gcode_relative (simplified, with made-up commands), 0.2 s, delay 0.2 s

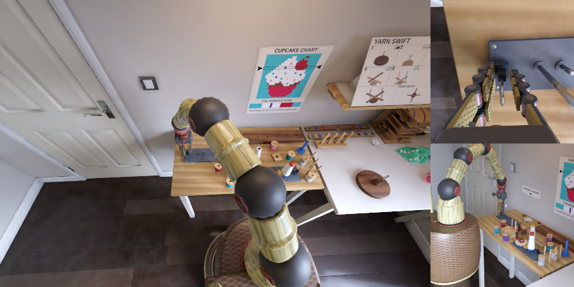R 642 289 59, 0 0 -100, -7 -100 0, 24. Base. Camera 52 187 977, 57 -7 -82, -12 -99 0

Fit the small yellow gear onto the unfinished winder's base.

G91 G1 X0.3 Y-0.5 Z33.8
